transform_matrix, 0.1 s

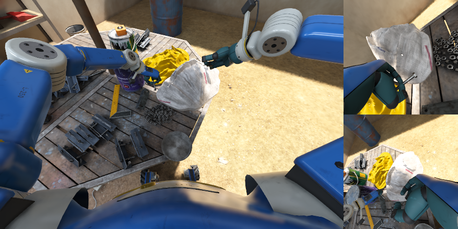R 520 -147 344, 22 87 -44, 53 -48 -69, 13, tips 18 28 107, 18 67 108, 7 44 74. L 692 64 90, 19 3 -98, -16 99 0, 0, tips 18 -38 106, 19 -53 109, 7 -46 62. Camera 122 -6 635, 53 -4 -85, -7 -100 0
right matrix: 0.816 0.534 0.222 0.520 0.079 -0.483 0.872 -0.147 0.573 -0.694 -0.437 0.344; gripper: 0.013; thumb: 0.018 0.028 0.107; index: 0.018 0.067 0.108; middle: 0.007 0.044 0.074
left matrix: -0.967 -0.162 0.195 0.692 -0.160 0.987 0.027 0.064 -0.197 -0.005 -0.980 0.090; gripper: 0.000; thumb: 0.018 -0.038 0.106; index: 0.019 -0.053 0.109; middle: 0.007 -0.046 0.062

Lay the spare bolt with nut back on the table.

right gripper: 0.012; thumb: 0.017 0.027 0.107
left matrix: -0.967 -0.155 0.203 0.696 -0.152 0.988 0.033 0.066 -0.205 0.001 -0.979 0.040; thumb: 0.019 -0.052 0.098; index: 0.022 -0.039 0.099
